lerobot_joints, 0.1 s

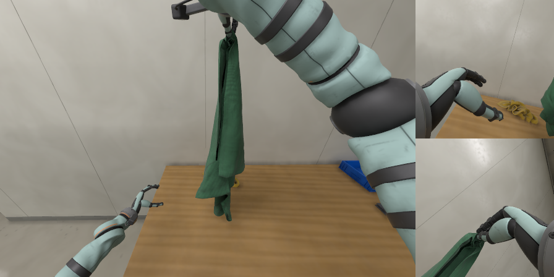R joints 114 33 -45 82 65 -126 100, 520 -51 858, 76 -19 -62, 60 -14 79, 0, tips 11 34 105, 18 41 105, 2 41 103. L joints 4 37 -17 104 25 -13 79, 505 218 276, 53 -76 -37, -84 -43 -32, 70, tips 13 2 105, 18 -81 105, 4 -81 105. Torso joints 423. Base. Head 0 28. Camera 87 2 784, 88 0 -47, 0 -100 0
{"right_j1.pos": 114.4, "right_j2.pos": 32.9, "right_j3.pos": -45.2, "right_j4.pos": 81.5, "right_j5.pos": 65.3, "right_j6.pos": -126.0, "right_j7.pos": 100.4, "right_grip.pos": 0, "right_thumb_x.pos": 11.4, "right_thumb_y.pos": 33.7, "right_thumb_z.pos": 104.8, "right_index_x.pos": 17.9, "right_index_y.pos": 41.5, "right_index_z.pos": 105.3, "right_middle_x.pos": 1.7, "right_middle_y.pos": 41.1, "right_middle_z.pos": 103.5, "left_j1.pos": 3.9, "left_j2.pos": 36.7, "left_j3.pos": -17.2, "left_j4.pos": 104.2, "left_j5.pos": 24.6, "left_j6.pos": -12.7, "left_j7.pos": 79.5, "left_grip.pos": 87, "left_thumb_x.pos": 12.6, "left_thumb_y.pos": 1.9, "left_thumb_z.pos": 104.6, "left_index_x.pos": 17.6, "left_index_y.pos": -80.5, "left_index_z.pos": 105.5, "left_middle_x.pos": 3.8, "left_middle_y.pos": -80.7, "left_middle_z.pos": 105.3, "t1.pos": 423.4, "forward.pos": 0.0, "left.pos": 0.0, "turn_left.pos": 0.0, "pan.pos": 0.1, "tilt.pos": 27.9}

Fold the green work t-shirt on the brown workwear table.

{"right_j1.pos": 115.0, "right_j2.pos": 31.5, "right_j3.pos": -46.4, "right_j4.pos": 80.2, "right_j5.pos": 64.1, "right_j6.pos": -128.0, "right_j7.pos": 102.0, "right_grip.pos": 0, "right_thumb_x.pos": 16.3, "right_thumb_y.pos": 64.9, "right_thumb_z.pos": 88.1, "right_index_x.pos": 15.3, "right_index_y.pos": 21.1, "right_index_z.pos": 94.2, "right_middle_x.pos": 4.0, "right_middle_y.pos": 34.2, "right_middle_z.pos": 99.5, "left_j1.pos": 1.1, "left_j2.pos": 30.9, "left_j3.pos": -16.3, "left_j4.pos": 101.1, "left_j5.pos": 22.0, "left_j6.pos": -4.0, "left_j7.pos": 77.5, "left_grip.pos": 86, "left_thumb_x.pos": 12.6, "left_thumb_y.pos": 1.8, "left_thumb_z.pos": 104.6, "left_index_x.pos": 17.6, "left_index_y.pos": -80.7, "left_index_z.pos": 105.4, "left_middle_x.pos": 3.8, "left_middle_y.pos": -80.8, "left_middle_z.pos": 105.3, "t1.pos": 423.4, "forward.pos": 0.0, "left.pos": 0.1, "turn_left.pos": 0.0, "pan.pos": 0.1, "tilt.pos": 28.0}
